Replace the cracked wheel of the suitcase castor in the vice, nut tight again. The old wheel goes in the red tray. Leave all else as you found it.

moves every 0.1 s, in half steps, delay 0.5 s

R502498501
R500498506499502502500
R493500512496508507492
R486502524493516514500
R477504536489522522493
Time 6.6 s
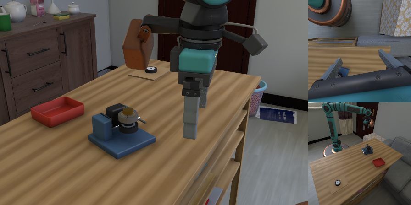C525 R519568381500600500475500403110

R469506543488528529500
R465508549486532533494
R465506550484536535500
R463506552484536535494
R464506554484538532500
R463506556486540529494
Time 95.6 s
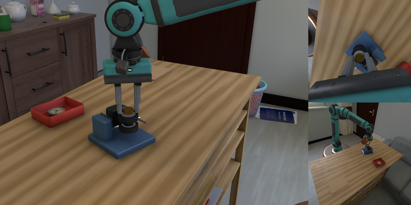C525 R485594442500600500408500461031

R503498501501346502500
R502498500500346502500
R502496500500346500500
R502496501500346500500
R502498501500346500500
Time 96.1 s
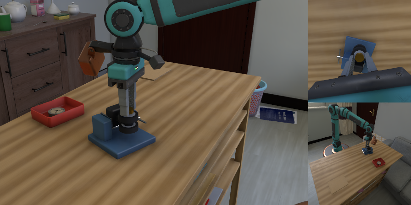C525 R485594442500600500487500401031

R502498501500346500500
R503498500500346500500
R502498499500346500500
R502498500500346498500
R502498500500346498500
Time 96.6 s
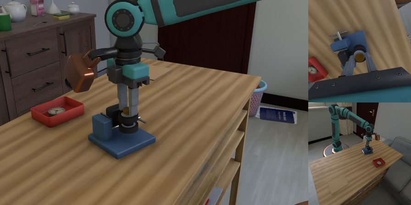C525 R485594442500600501579500439031

R502498500500354498500
R502496501500392500500
hold
R501496501500474500500
R501498501500492500468
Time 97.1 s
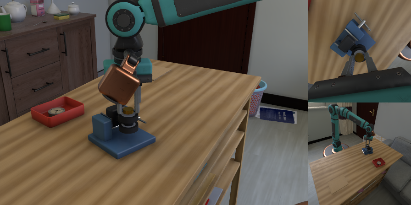C525 R485594442500600500593500537031

hold
hold
hold
R503498500500508500500
R503498500500546500500
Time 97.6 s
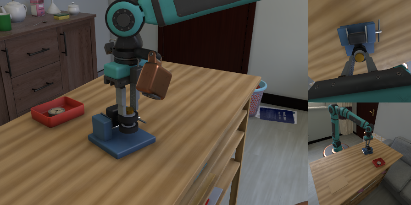C525 R485594442500600500565500576025

R503498500500590500500
R503498500500628500500
R503498500500644500500
R503498499500652500500
R502498501500654500500
R502498500500654500500
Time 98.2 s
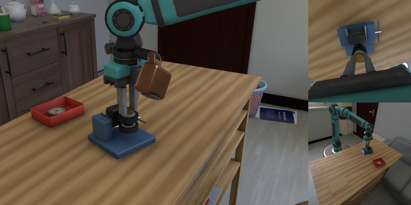C525 R485594442500600500573500568025

R502498500500654500500
R502498499500654500500
R503498501500654500500
R503498500499654501500
R503498500499654502500
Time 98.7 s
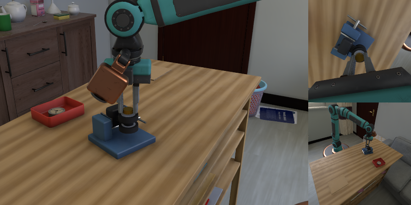C525 R485594442500600500597500477025

R502498501500654500500
R502498500500654500500
R502498500500654500500
R502498500500654500500
R502498499500654500500
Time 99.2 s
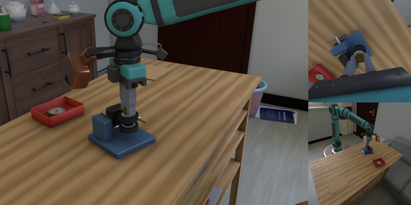C525 R485594442500600500530500404025

R503498500500654500500
R503498500500654500500
R502498501500654500500
R502498501500654500500
R502498500500656500500
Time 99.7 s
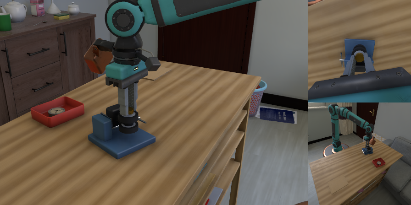C525 R485594442500600500432500426025

R502498500500656500500
R502498499500654500500
R503498501500654500500
R503498500500646500500
R502498501500608500500
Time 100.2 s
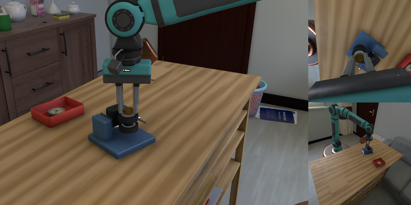C525 R485594442500600500402500521025

R502498501500564500500
hold
hold
hold
hold
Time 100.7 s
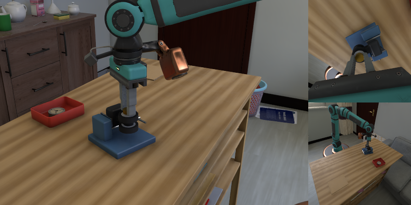C525 R485594442500600500468500595025

R502498500500500500510
R502498500500500500507
hold
hold
R502498500500492500500
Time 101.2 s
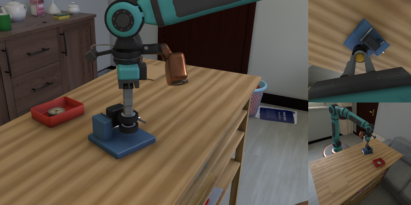C525 R485594442500600500486500599025

R502498500500456500500
R502498500500412500500
R502498500500378502500
R502498501499362502500
R503496499500358500500
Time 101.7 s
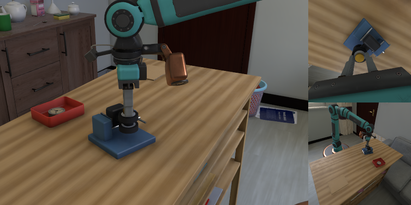C525 R485594442500600500486500599032

R503496500500356500500
R502498499500354500500
R503498501501354502500
R502498501501354502500
R502498500500354502500
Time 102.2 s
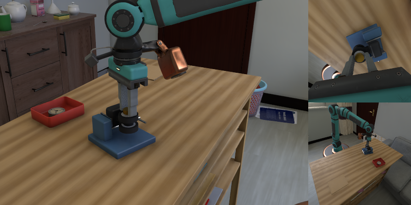C525 R485594442500600500429500571032

R502498500500354500500
R502498501500354500500
R502496501500354500500
R503496500499354502500
R503498500500354503500
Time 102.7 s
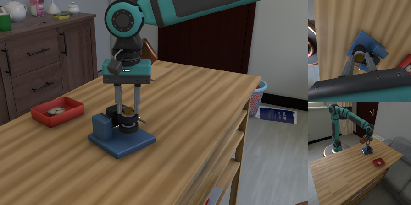C525 R485594442500600500402500480032

R503498501499356503500
R502498501501356502500
R502498500500354500500
R502498500500354500500
R502498501500354500500
